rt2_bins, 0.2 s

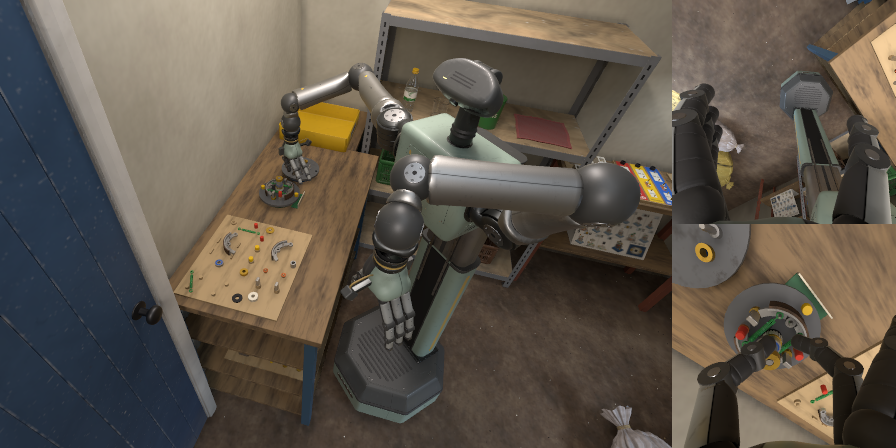R 238 -642 146, 0 1 -100, -14 99 1, 15, tips 0 -17 144, 23 100 132, 0 15 146, -23 102 130. L 492 265 497, 0 0 -100, 0 -100 0, 126, tips 0 76 145, 23 -74 147, 0 -74 147, -23 -74 147. Base. Camera 821 558 1135, -41 -59 -70, -86 51 8

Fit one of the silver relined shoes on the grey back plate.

0 153 162 130 131 128 132 217 128 126 129 128 129 127 128 131 129 128 130 127 128 128 128 128 128 128 0 128 128 128 128 128 128 128 128 128 128 128 128 128 128 128
